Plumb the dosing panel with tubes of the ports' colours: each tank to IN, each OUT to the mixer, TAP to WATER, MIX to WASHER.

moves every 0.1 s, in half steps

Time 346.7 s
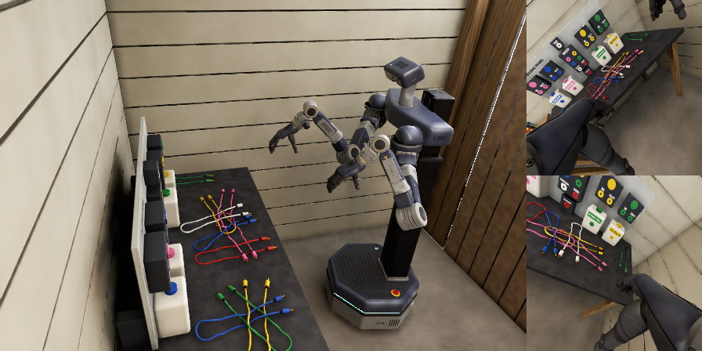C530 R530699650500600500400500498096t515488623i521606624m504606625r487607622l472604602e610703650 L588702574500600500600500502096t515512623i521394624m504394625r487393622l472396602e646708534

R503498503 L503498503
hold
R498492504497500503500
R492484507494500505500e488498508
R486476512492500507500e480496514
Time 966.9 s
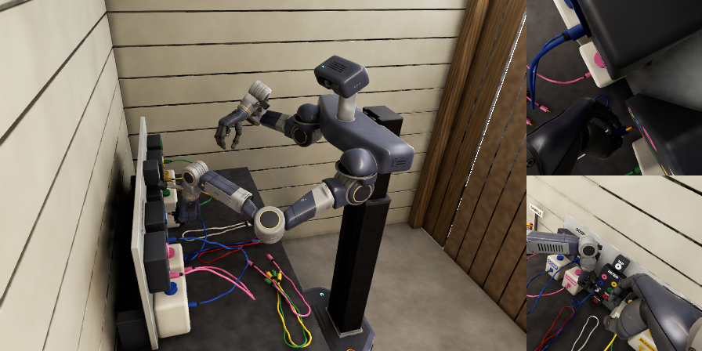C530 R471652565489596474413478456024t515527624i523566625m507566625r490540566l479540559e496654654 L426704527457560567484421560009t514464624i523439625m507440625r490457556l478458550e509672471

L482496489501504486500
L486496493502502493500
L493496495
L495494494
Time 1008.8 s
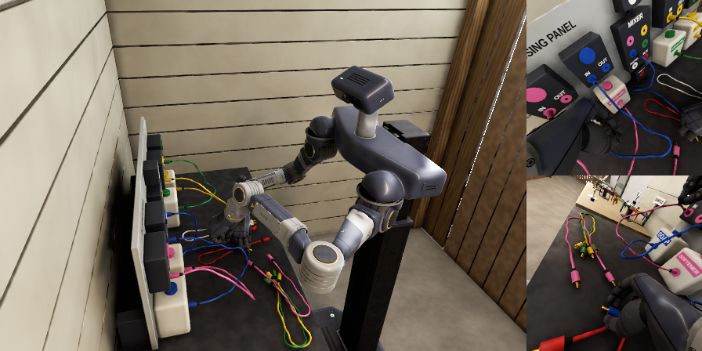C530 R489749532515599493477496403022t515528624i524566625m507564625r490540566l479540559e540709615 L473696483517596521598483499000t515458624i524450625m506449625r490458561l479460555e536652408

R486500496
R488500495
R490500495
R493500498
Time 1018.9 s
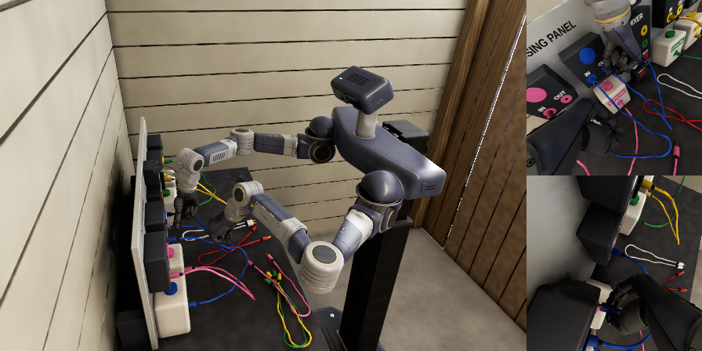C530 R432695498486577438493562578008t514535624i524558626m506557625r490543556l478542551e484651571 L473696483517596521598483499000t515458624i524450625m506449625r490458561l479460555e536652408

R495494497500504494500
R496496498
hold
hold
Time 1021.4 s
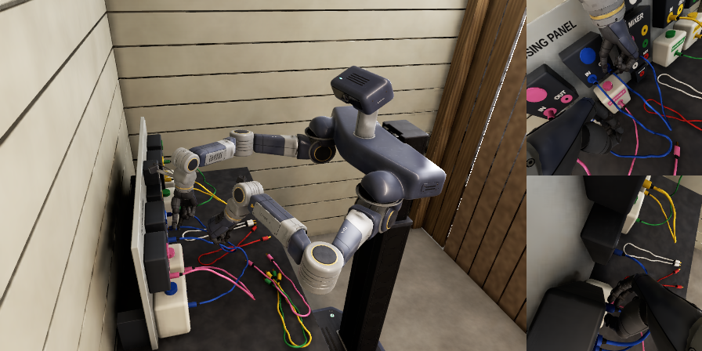C530 R430695497487578438497562579020t515529624i524564625m506564625r490540565l479539559e484651569 L473696483517596521598483499000t515458624i524450625m506449625r490458561l479460555e536652408

R511500504501498502500t500499500i499500500l500500501
R520500504504498505500i500501500
R526500506504498507500t500508498i500497499m500496498
R529500507504496507500t500502500i500498500m500498500
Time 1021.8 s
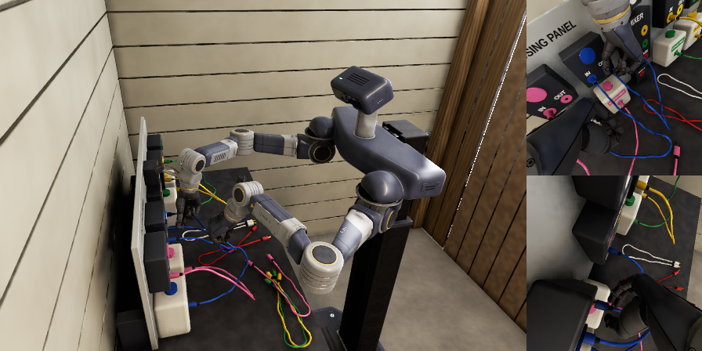C530 R434695498485578440493560580016t515532623i524564625m506563625r490540566l479539559e484651571 L473696483517596521598483499000t515458624i524450625m506449625r490458561l479460555e536652408

R520502504504498505500t500507498i500497499m500496498
R506502500503500503500t501515495i499492498m500492497r500500497l500501498
Rt500498501i500500501m500500501r500500501l500500501
Rt500503500i500498500m500498500r500501500l500500499
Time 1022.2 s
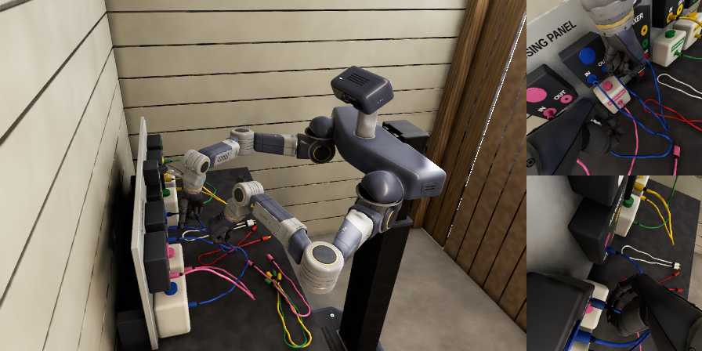C530 R436696498484579441491558581008t515537622i523560625m506560624r490540565l478539559e484651573 L473696483517596521598482499000t515458624i524450625m506449625r490458561l479460555e536652408

Rt501512496i499494498m499493498r500501498l500500498
R504498502t503525489i498487495m499486494r500500497l501500497
Ri498488496r500500497l501501497
Rt503523490r500500497l501501498
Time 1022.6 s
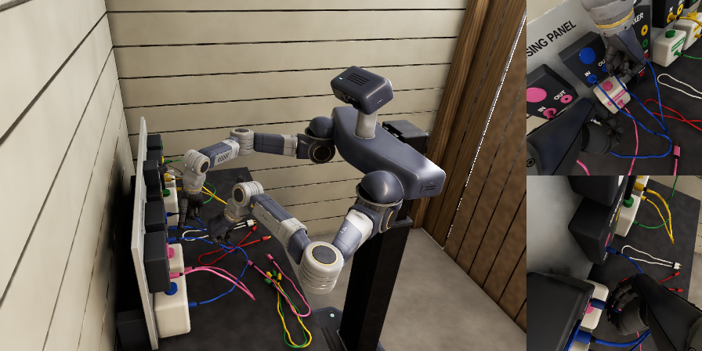C530 R436696498484579441491558581003t516540622i523557624m506557624r490540562l479540556e484651573 L473696483517596521598482499000t515458624i524450625m506449625r490458561l479460555e536652408

Rm499488495l501501498
Rt503524489i498488495m499487494r500500497l500500498
Rt503524489i498487495l500500498
Rr500501497l500500498
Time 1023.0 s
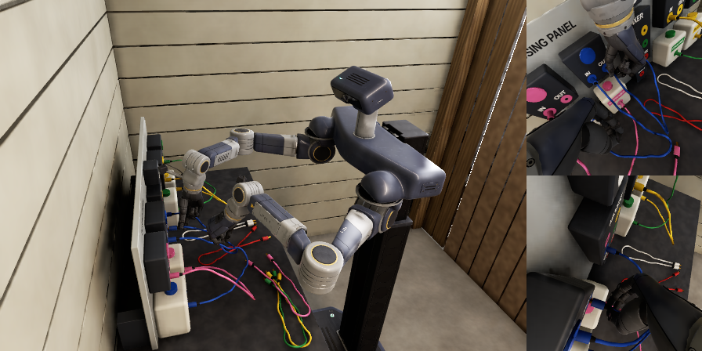C530 R436696498484579441491558581003t515540622i523557624m506557624r490541559l479540553e484651573 L473696483517596521598482499000t515458624i524450625m506449625r490458561l479460555e536652408

Rm500486494l500501498
Rt503525489i498486495
Rt503525488r499501498l500501499
Rt503526488l500501499
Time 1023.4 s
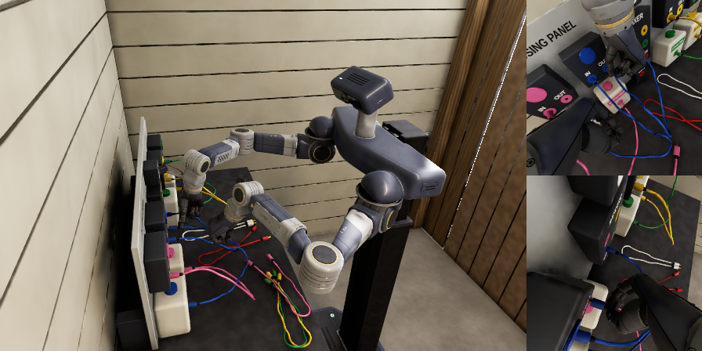C530 R436695498484579441491558581002t516539623i523557625m508556624r490542557l478541551e484651573 L473696483517596521598483499000t515458624i524450625m506449625r490458561l479460555e536652408

Ri498485494m498486493
R500500500t504531484i497483493m497484492r500501499
R494500500t505537479i496479491m497481490e500492494
R486498499t504538478i495479490
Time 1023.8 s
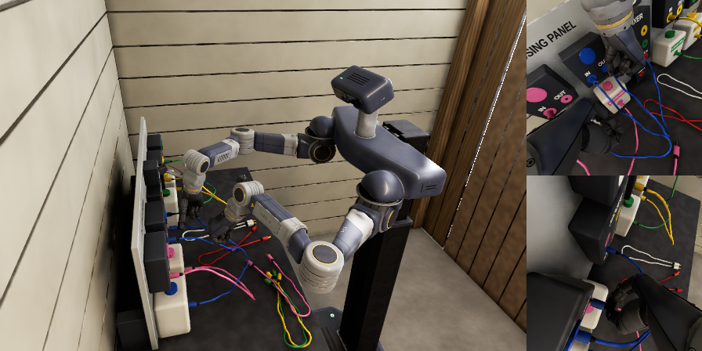C530 R435695498484579441491558581002t516539623i523556625m507555625r490543556l478542551e484651572 L473696483517596521598483499000t515458624i524450625m506449625r490458561l479460555e536652408

R475498498t505539477i496478489m496481489
R465500496m499480488
R462500496i496479490
R459500495
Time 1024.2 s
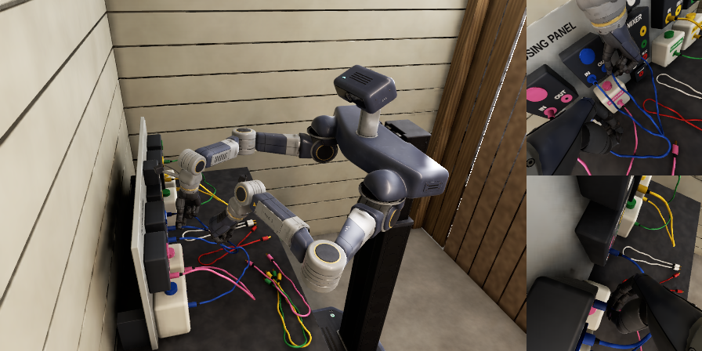C530 R433695498485580441491558581001t514539623i522557625m505554625r490543556l478542551e484650569 L474696483517596521599483499000t515458624i524450625m506449625r490458561l479460555e536652408

R463502497
hold
hold
hold
R477502498498502504500
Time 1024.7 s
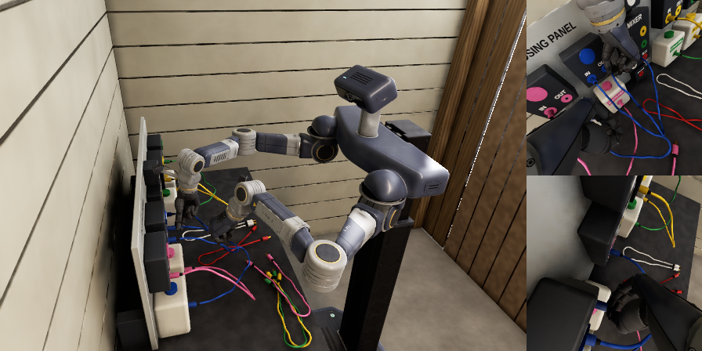C530 R433695498486580441492558581001t514540623i522557625m505554625r490543556l478542551e484650568 L474696483517596521599483499000t515458624i524450625m506449625r490458561l479460555e536652408

R486500499
R496500501498500501500
R506498500
R506498500500500500500t504529485i498484493m500487492r500499502l500499501
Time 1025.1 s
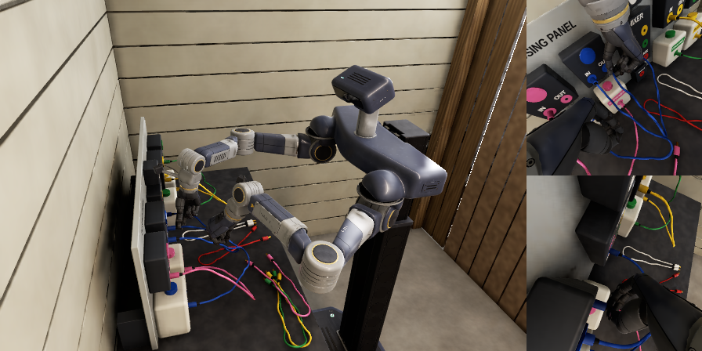C530 R434695498486579441492558581001t515539623i523556625m505555625r490543556l478542551e484650571 L473696483517596521598482499000t515458624i524450625m506449625r490458561l479460555e536652408

Rt502510496i500495497m501497497r500498507l501499503
R503496500t500492501i501507500m501508500r500498506l501498507
Rt500489501i500508500m500509500l500499505
Rt499487502i500508501m500509501r500500502l500499502
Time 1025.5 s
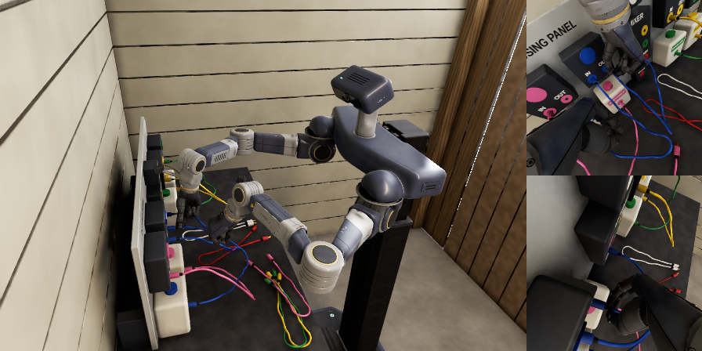C530 R434695498486580441492558581012t515535623i524561625m506561625r490541562l479540556e484650571 L473696483517596521598483499000t515458624i524450625m506449625r490458561l479460555e536652408

Rt500493501i500504501m500504501r500500502l500500502
Rt500499500i500501500r500500502
R504498502i500499500m500499500r500500502
R507496505r500500502l500500501
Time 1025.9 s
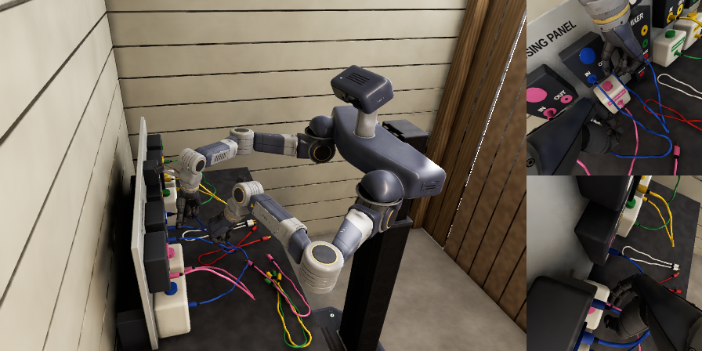C530 R434695498486580441492558581021t515529624i524565625m506565625r490541564l478540558e484650571 L473696483517596521598483499000t515458624i524450625m506449625r490458561l479460555e536652408

R512492508
R521486516500500503500
R528482521r500500501l501499501
R528482521e504490526
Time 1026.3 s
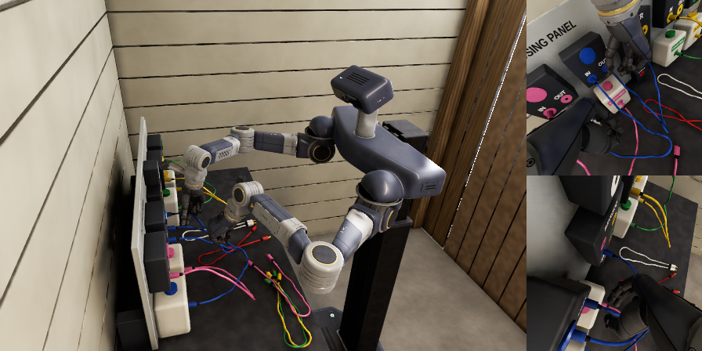C530 R438692501485579441491558581020t515529624i524564626m506565625r490540566l478539559e484650576 L473696483517596521598482499000t515458624i524450625m506449625r490458561l479460555e536652408

R523486515
R514492507500500500500
R505496503
hold
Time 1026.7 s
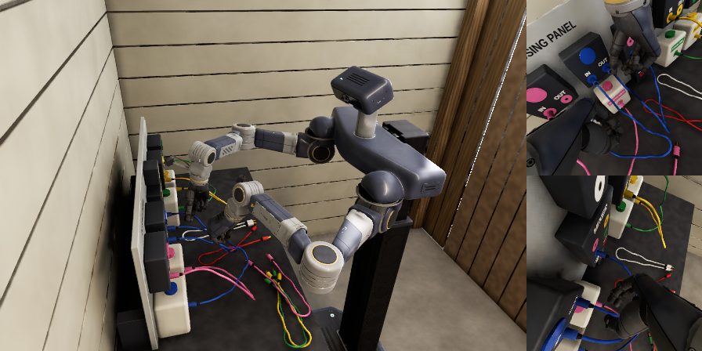C530 R441691503485579441491558581020t515529624i524564626m506565625r490540566l479539560e485648579 L473696483517596521598483499000t515458624i524450625m506449625r490458561l479460555e536652408

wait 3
L504498502
R510496502501498502500 L513496510498496501500i499501500m500500499r500500501
R518490506501494502500 L527490519500490503500t500501500i500498500m500497500r500500502l500500502
R529482512506488500500 L545486538498482504500t500506500i500493500m500493500r500500503l501502503
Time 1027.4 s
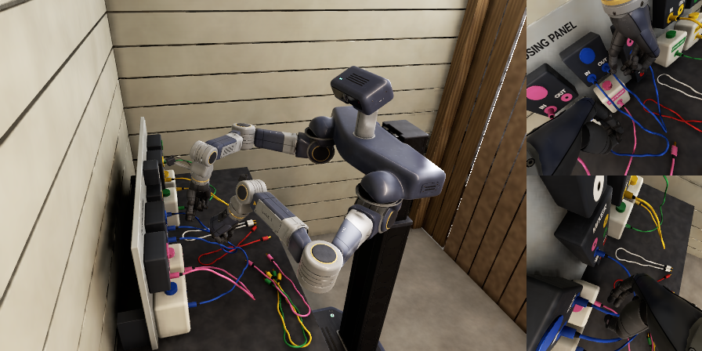C530 R442690503486580441489558581020t515529624i524564626m506565625r490540566l479539560e485648580 L475695485516596521599483502000t515458624i524449626m506448625r490459561l478460555e536651408

R540478516508480501500 L562484554495476507500t500505501i500494500m500495501
R543474519510474502500 L572492565494470508500t500509501i500491500m500492501r500500502l501501503e458462544
R541474523513468502500i500501500 L572506565494466508500t500505500i500495500m500496500r500500502e447464561
R538474526514466504500e510466521 L567528556494464508500t500507500i500493500m500493500e441480572
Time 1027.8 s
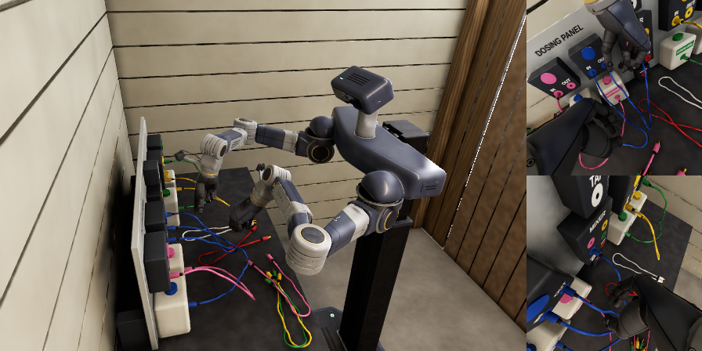C530 R451685508495584446472551582020t515529624i524564626m506565625r490540566l479539560e486645584 L489694498505598520597490524011t515466624i524440625m506440625r490459565l479461559e528644417

R535474525515466505500e514450525 L560548543494464508500t500503500i500497500m500497500r500501501e443500578
R533472527514466507500e516454525 L550568528495466507500t500506500i500494500m500494500r500501501e449520575
R532474528512464505500t500499500m500501500e515470527 L541584515494468505500i500496500e458538570
R529474531514464507500 L528594502493470504500e467550560
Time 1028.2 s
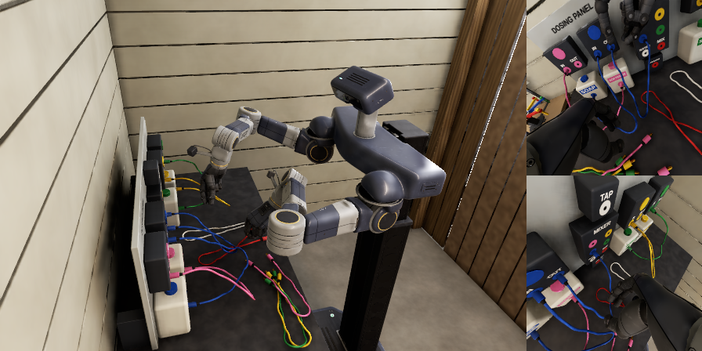C530 R458680513503589454452542577021t515529624i524565626m506565625r490540566l479539560e489636590 L499706504496599516589496545020t515471624i524435625m506435625r490460566l479461560e516648433

R526474530512466508500e509486513 L519596494493470504500e476556552
R524474532511466509500 L512592492494474505500e485556547
R523476533511466509500e512510532 L508584493495478504500e492554536
R523474533511466509500e509520532 L503568497496482501500e495546528
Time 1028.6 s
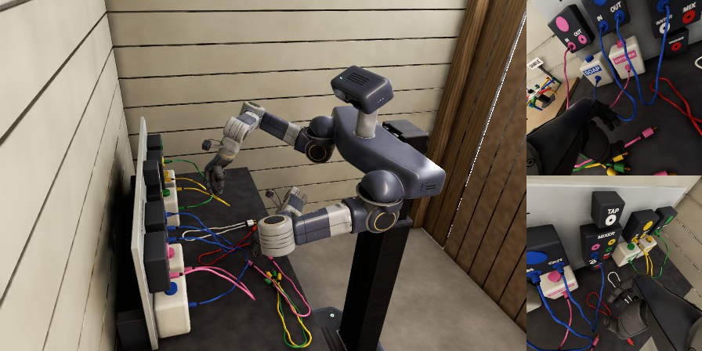C530 R463675521508593464431531565022t515528624i524565626m506565625r490540566l479539560e493634597 L502727503490599509578502563024t515473624i524433625m506433625r490460566l479461560e512660444

R521476534509466511500e510520533 L498552501496488501500e497534524
R519476534509466513500e513518536 L500536503498494501500e499522517
R519476534508464512500t500499500i500501500e514524535 L500522503
R519476534508464512500e518524540
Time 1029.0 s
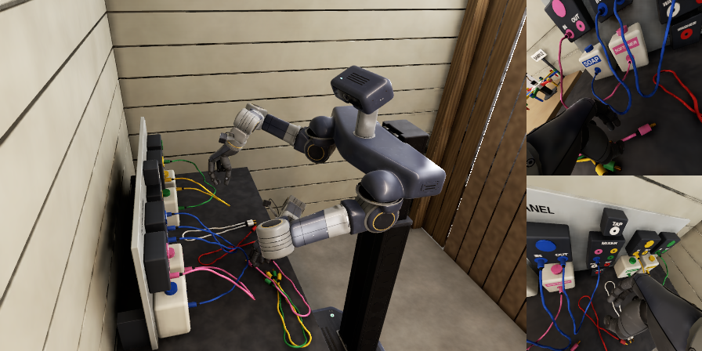C530 R467669530508596474412519543023t515528624i524565626m506565625r490540566l479539560e495639605 L502738503489599507573504569024t515473624i524433625m506433625r490460566l479461560e512665448

R516478534506466513500e520526538 L502500499500500500500
R515480532505466515500e524524540
R515480532505466515500m500501500e534512549
R515480532505466515500e540508550 L503500500
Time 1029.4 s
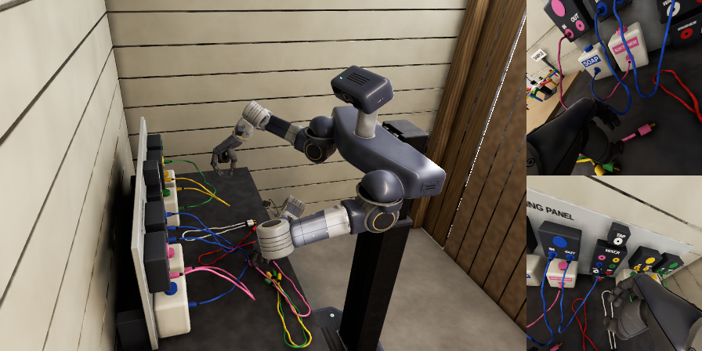C530 R470664538504598479402508519024t515527624i524566626m506566625r490540566l479539560e502643615 L502738503489599507573504569024t515473624i524433625m506433625r490460566l479461560e512665448

R513480531502466514500e547508552
R511482528502464514500e553506552
R511484528502464514500e548520543
R511484525499466514500e538542536
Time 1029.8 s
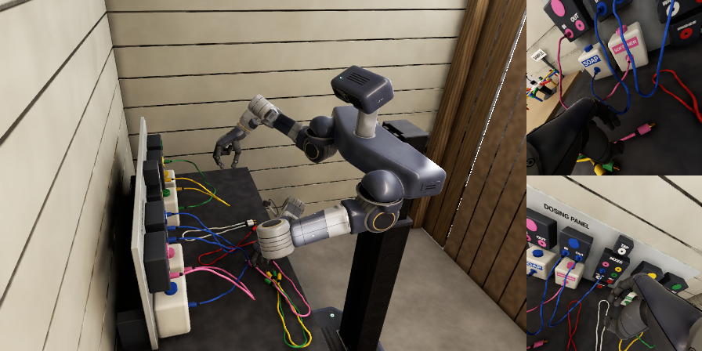C530 R472661545498598481400497492024t515527624i524566626m506566625r490540566l479539560e512645626 L502738503489599506573504569024t515473624i524433625m506433625r490460566l479461560e512666448

R511486522497466515500e533550527
R508488519497466515500
R507490518496466514500
R507490515496466514500
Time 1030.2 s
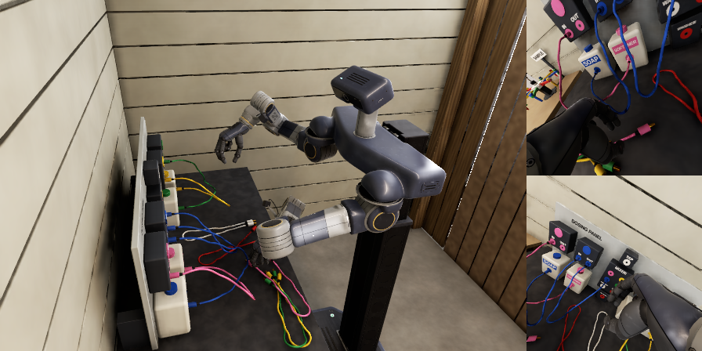C530 R473658549493597478407485467024t515527624i524566626m506566625r490540566l479539560e519657631 L502738503489599506573504569024t515473624i524433625m506433625r490460566l479461560e512665448

R506492513496470511500
R505496509497478508500
R504496505498486504500
R504498502500494503500
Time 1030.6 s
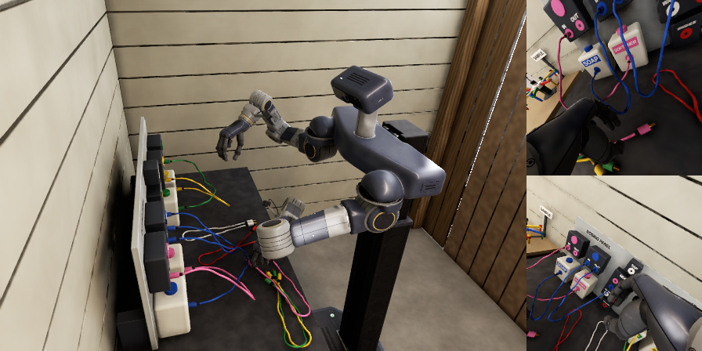C530 R473657552490596474415478452024t515527624i524566626m506566625r490540566l479539560e522666632 L502738503489599506573504569024t515473624i524433625m506433625r490460566l479461560e512665448

hold
R503498497
hold
hold
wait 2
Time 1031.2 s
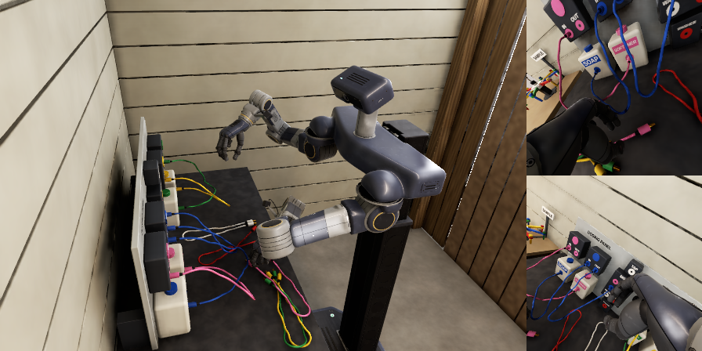C530 R473657552490596474415478451024t515527624i524566626m506566625r490540566l479539560e522666632 L502738503489599506573504569024t515473624i524433625m506433625r490460566l479461560e512665448

R505498496
hold
R503500497500498500500
hold
